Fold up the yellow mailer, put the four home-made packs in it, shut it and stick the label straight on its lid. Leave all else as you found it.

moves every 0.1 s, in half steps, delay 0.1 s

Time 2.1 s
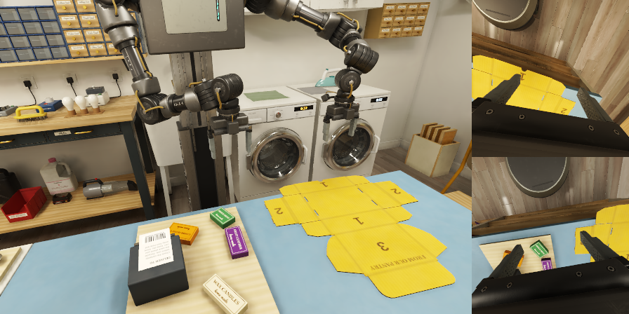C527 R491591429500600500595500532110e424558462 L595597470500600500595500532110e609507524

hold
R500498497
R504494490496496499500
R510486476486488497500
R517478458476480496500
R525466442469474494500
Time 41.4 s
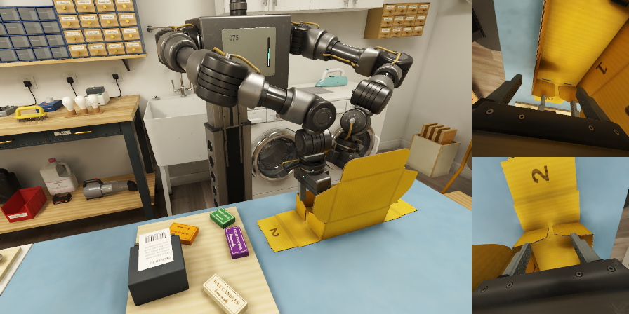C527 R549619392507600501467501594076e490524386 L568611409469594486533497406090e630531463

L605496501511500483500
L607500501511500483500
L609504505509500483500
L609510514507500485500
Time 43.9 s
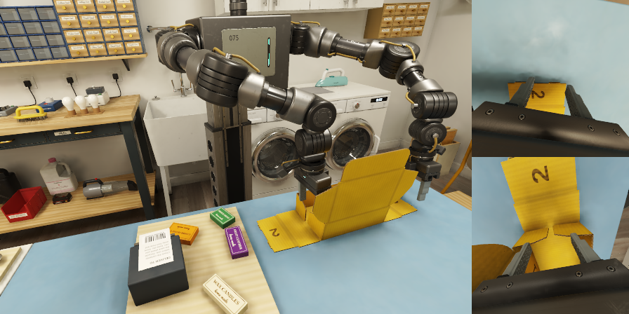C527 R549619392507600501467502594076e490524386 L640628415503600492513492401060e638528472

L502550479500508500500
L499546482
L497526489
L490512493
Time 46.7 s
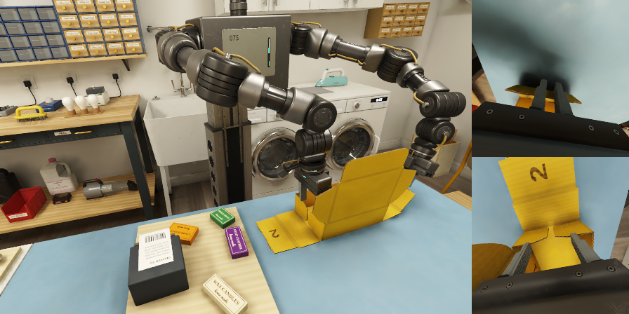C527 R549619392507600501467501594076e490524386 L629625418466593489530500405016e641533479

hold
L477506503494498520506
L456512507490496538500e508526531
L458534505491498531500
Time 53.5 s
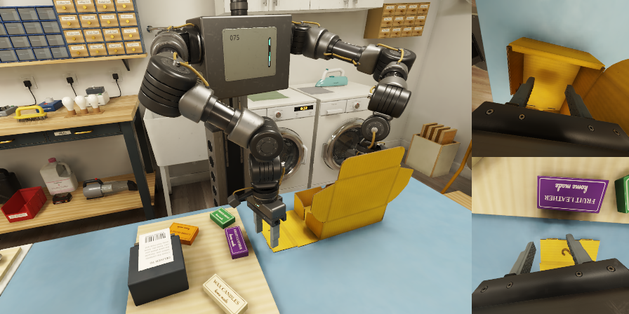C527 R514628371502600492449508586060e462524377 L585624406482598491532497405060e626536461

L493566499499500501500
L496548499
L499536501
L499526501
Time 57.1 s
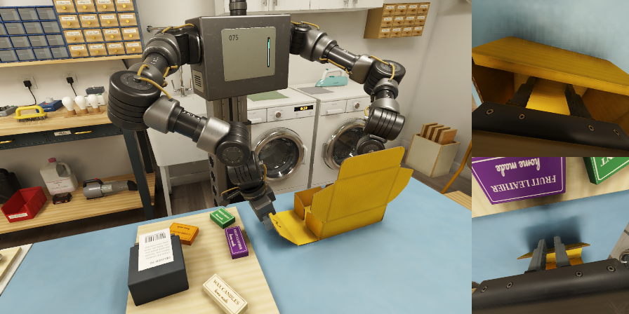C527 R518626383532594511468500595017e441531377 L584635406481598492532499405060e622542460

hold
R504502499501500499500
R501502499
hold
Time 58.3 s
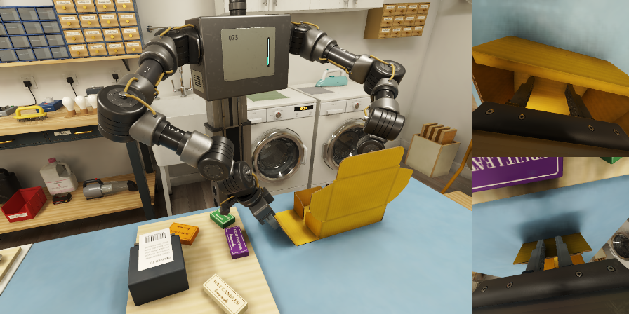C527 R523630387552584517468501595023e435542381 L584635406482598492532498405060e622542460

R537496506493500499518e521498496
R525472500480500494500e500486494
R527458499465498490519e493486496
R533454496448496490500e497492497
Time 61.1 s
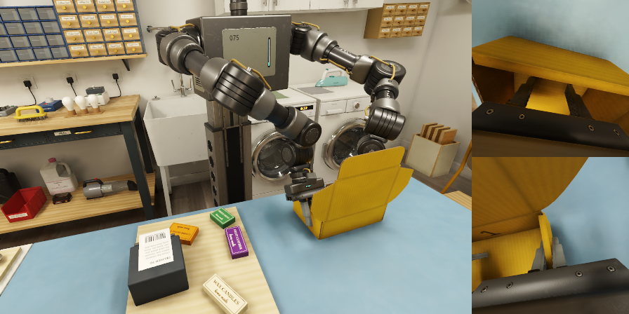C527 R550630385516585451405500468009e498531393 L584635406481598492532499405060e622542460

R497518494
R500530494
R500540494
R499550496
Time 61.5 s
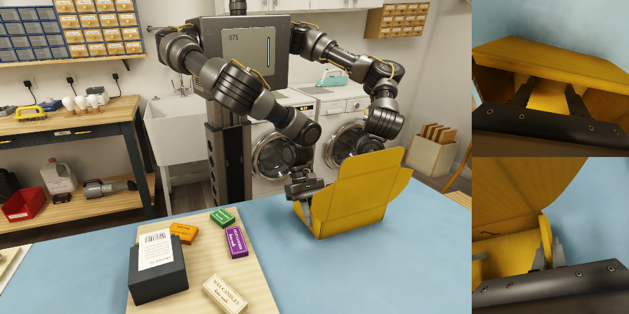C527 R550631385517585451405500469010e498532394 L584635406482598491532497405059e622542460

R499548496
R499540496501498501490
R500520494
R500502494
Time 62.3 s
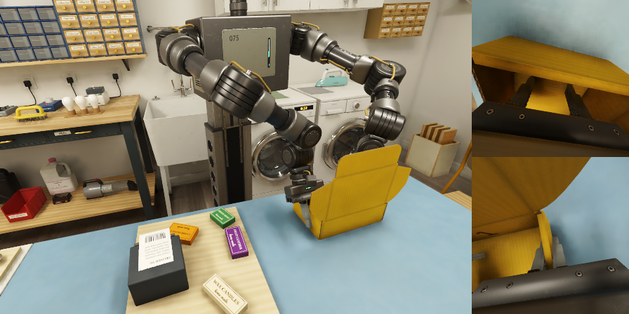C527 R550632386516586451405500469009e498533394 L584635406481598492532499405060e622542460

hold
L501484501
L504442504
L506408503
R496498499499500499500 L506402511496502499460
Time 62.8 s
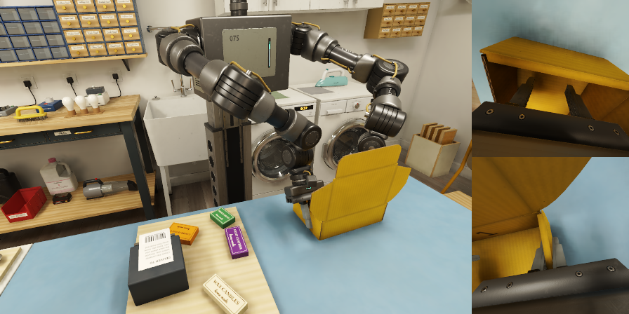C527 R550632385516586452405500468009e498532393 L585627406481598491532497405060e627536462

R482498484499494499500 L497412525494502497460
R465500464500486500500 L488428539492500494460
R457502453501480499500e423492455 L478448558489498491500
R454502453501480499500e416494457 L474460568486498489460e530464521
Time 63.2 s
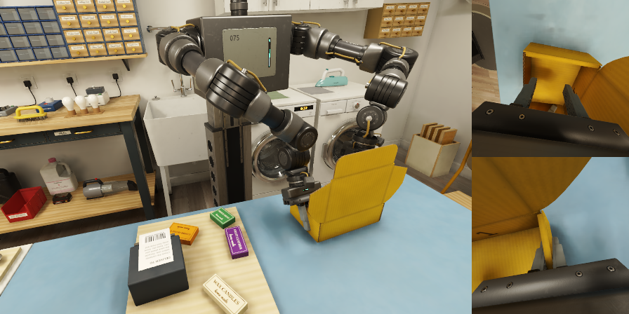C527 R545632380519586452408500462009e489530387 L584610412485598486531491405037e634529467

R454500456500480500500e413500462 L481478549490498493470e514468509
R458498457499480499500e417500470 L491494520
R459502456500480497500e413506474
R459502456501482499500e417502478
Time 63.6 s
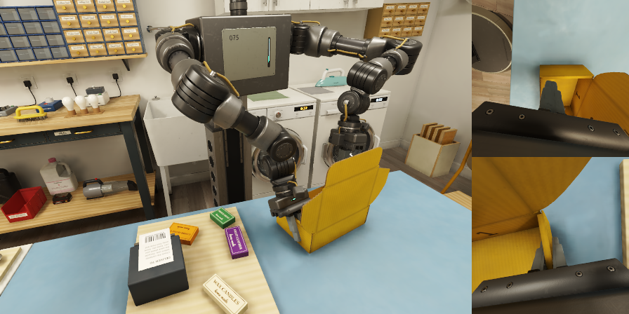C527 R536632370527585455414500448009e471530380 L580606421489597480532484407000e636525468

R458500457500482500500e421500482 L500500500
R462500461500482500521e427504488
R475500477500488500500e449508494
Re479504498
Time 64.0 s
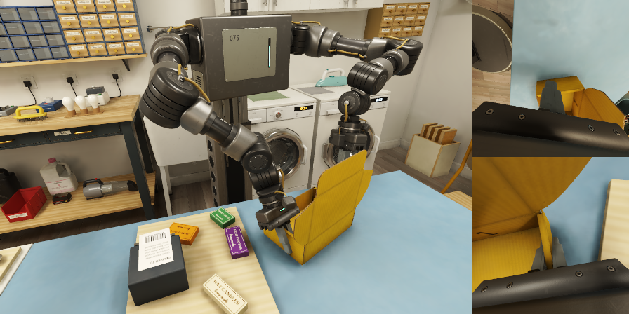C527 R528632362532586460422500438009e457531377 L580606421489597480532485407000e636525468

hold
hold
hold
R499496499
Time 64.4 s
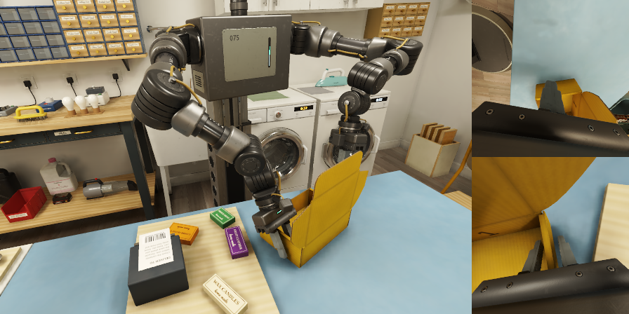C527 R528632361532586460422500437030e457531377 L580606421489597480532485406000e636525468

R500474500
R499448504
R487428521
R471422534500500500540
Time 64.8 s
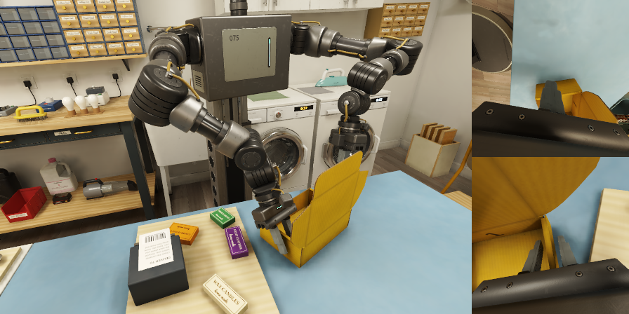C527 R527624362532586460422500437030e455525376 L580606421489597480532485406000e636525468

R442436538503494506540e452442488
R416456535507486513540
R392474530511478517533
R381484527511474520500
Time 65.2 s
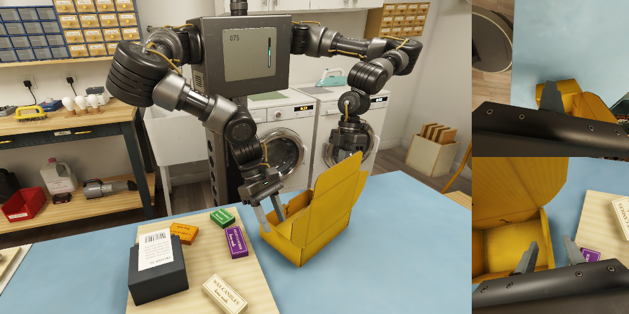C527 R514612369530588464427498432063e441514375 L580606421489597480532485406000e636525468

R374490529513472521500
R374490529511472520500e388484523
R374492529507472518500e382494529
R374494529504472516500e377502540
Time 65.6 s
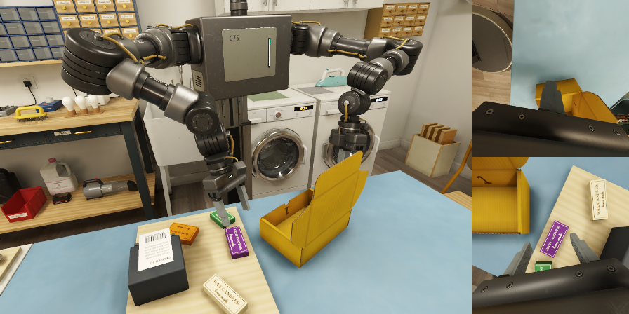C527 R488610375523594476442494419074e418510379 L580606421489597480532485406000e636525468

R378498527501472510500e367512555
R378498527499472507500
R377500529497472506500
R385498526496474504500
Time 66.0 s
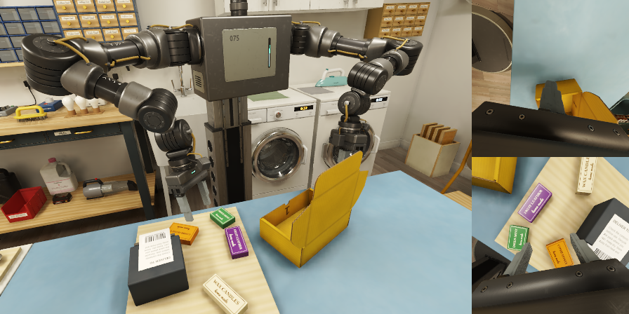C527 R462609380521596480461490409074e390512393 L580606421489597480532485406000e636525468

R428500518497484503500
R476500507
hold
hold
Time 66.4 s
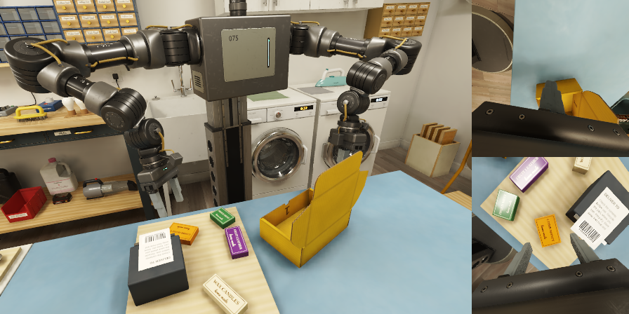C527 R449609383522596481470488405074e380512401 L580606421489597480532485407000e636525468

R501500499500500500500
R499500501
hold
hold
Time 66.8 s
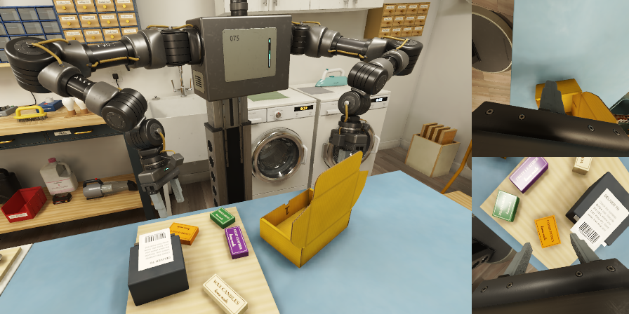C527 R449609383522596481470488405074e380512401 L580606421489597480532485406000e636525468

hold
L503500503
L500498506
hold
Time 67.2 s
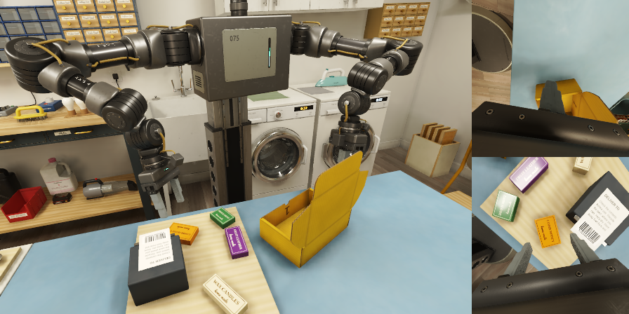C527 R450609383521596481470488405074e380512401 L580606421489597480532485406000e636525469

hold
hold
R499534499497496491500
R496568499494492483497
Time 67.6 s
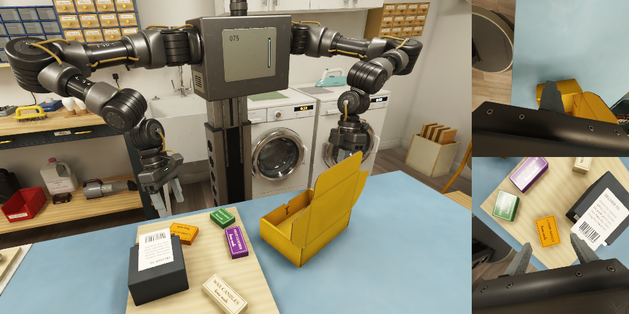C527 R450609383522596481470488405074e379514402 L580606421489597480532485406000e636525469

R492584500494494486500
R494580500496498490500
R497566500
R500550500e510530496
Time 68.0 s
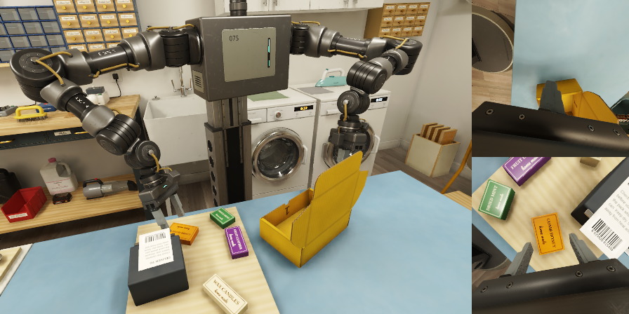C527 R449626383531593479472488405071e379521403 L580606421489597480532485406000e636525469

R501528501e507522499
Re501510501
hold
R499500499500500500497
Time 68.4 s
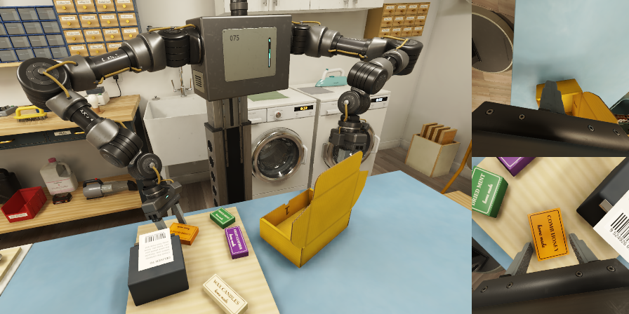C527 R449631383531593479472488405071e380524403 L580606421489597480532485406000e636525469

R500500500
R500500500500500500497
R500500500500500500497
hold
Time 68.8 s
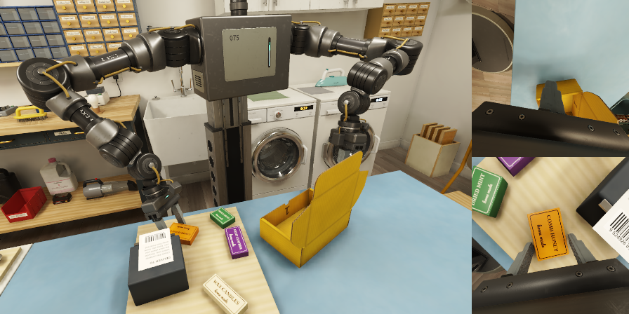C527 R449631383531593479472488405065e380524403 L580606421489597480532485406000e636525469

R500498500500500500497
hold
R500500500500500500497
hold
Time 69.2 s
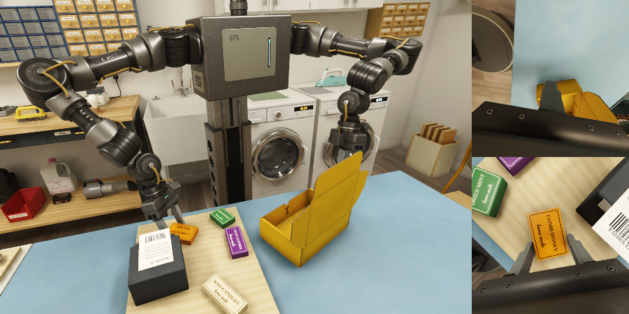C527 R449631383531593479472488405060e380524403 L580606421489597480532485406000e636525469

R500500500500500500497
hold
R501500501500500500497
hold
hold
R500500500500500500497
hold
R499500501
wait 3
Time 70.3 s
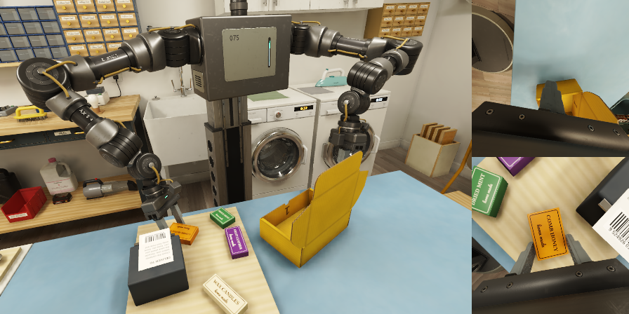C527 R449631383531593479472488405059e379524403 L580606421489597480532485406000e636525469

R503460500
R513422499500504500500
R544418490501516499500
R579440484506528497500
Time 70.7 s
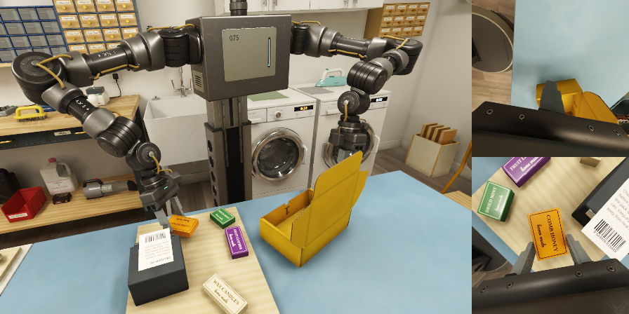C527 R452619382531593478467489406059e378520403 L580606421489597480532485406000e636525469

R609454474507538496500
R619464473507542496500e620492408
R623470480507542496500e641488409
R622476490504536496500e648488422
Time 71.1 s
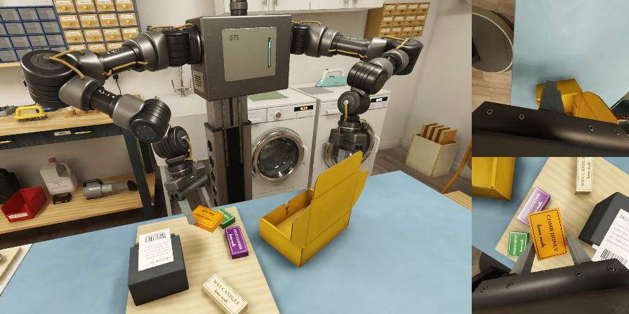C527 R476612378527593475442495419059e402518386 L580606421489597480532485406000e636525469

R622484507504528496500e649492438
R623492519503520497500
R621500527501514499500
R624504532501510499500
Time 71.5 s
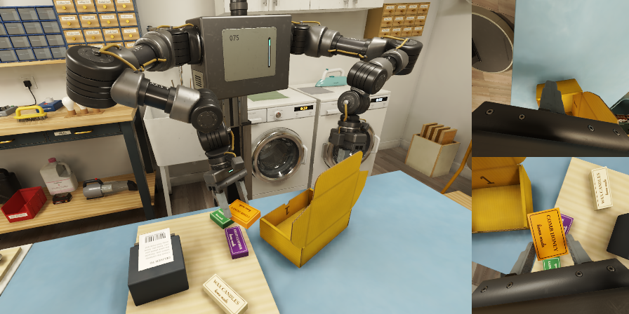C527 R501610381524593473430497429059e434518375 L580606421489597480532485406000e636525469

R626504534501508499500
R624502535501508499500e648504508
R623502536501508499500e644504521
R624502535501508499500e636504529
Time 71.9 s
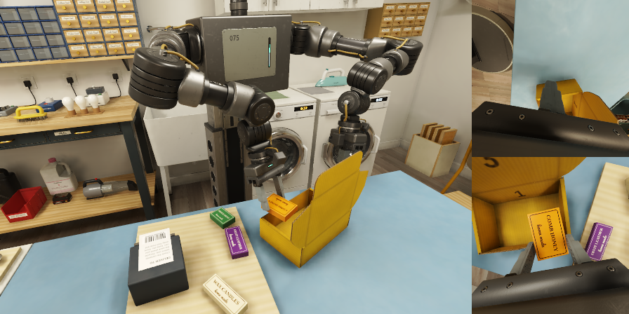C527 R528611388523593472426499433059e465519377 L580606421489597480532485406000e636525469

R624504535501508499500
R616504532501508499500
R572502522
R524498507499502499500
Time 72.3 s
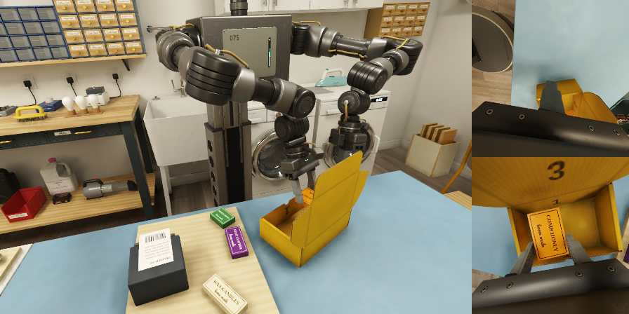C527 R550612395522594473422499437059e487521385 L581606421489597480532485406000e636525469

hold
hold
hold
hold
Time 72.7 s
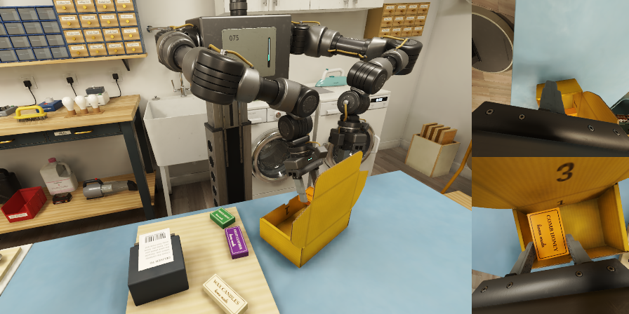C527 R550612394522593472422500437059e487521385 L580606421489597480532485406000e636525469

R501536501
R500572500
R499588499501500499500
R500582497
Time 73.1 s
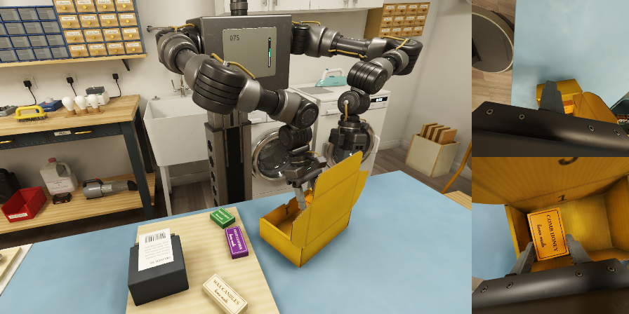C527 R550624394522593472422500437059e487530386 L580606421489597480532485406000e636525469

R500564500
R501544501500500500512
R501522501
hold
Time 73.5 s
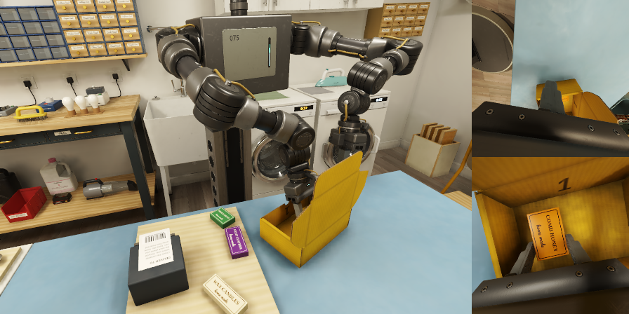C527 R550634394522594472422500438063e487537389 L580606421489597480532485406000e636525469

L500500500
hold
hold
R500492500
R500454500e502466490
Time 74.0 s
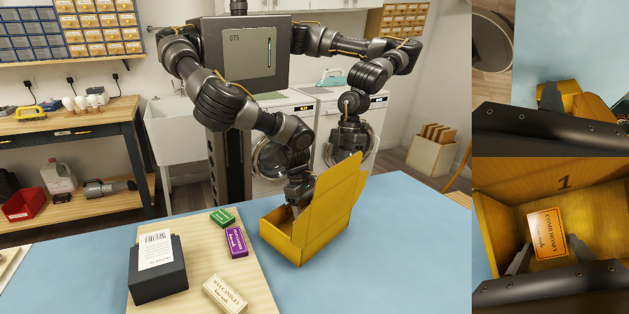C527 R550634394522594473422500437071e487537388 L580606421489597480532485406000e636525469

R497412500500500500497e502434482
R492394500
R476402498
R434436495503500503500
